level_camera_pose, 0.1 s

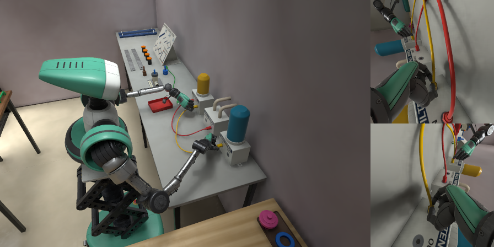R 187 962 938, 79 57 22, -33 10 94, 0, tips 18 36 105, 19 58 108, 7 45 63, -10 43 56, -22 42 51. L 58 960 1317, 77 56 29, -30 -8 95, 0, tips 17 -36 105, 20 -56 108, 7 -45 63, -10 -43 56, -22 -41 51. Base. Camera 1015, 0 64 76, 100 0 0
R547740484579557522467510594000t500500500i500500500m500500500r500500500l500500500 L514740579577556529470492595000t500500500i500500500m500500500r500500500l500500500 B500500500

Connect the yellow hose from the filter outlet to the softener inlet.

R547741484579557522467510594000t500500499i500499500 Lt500501500i501500500m500501500l501500500
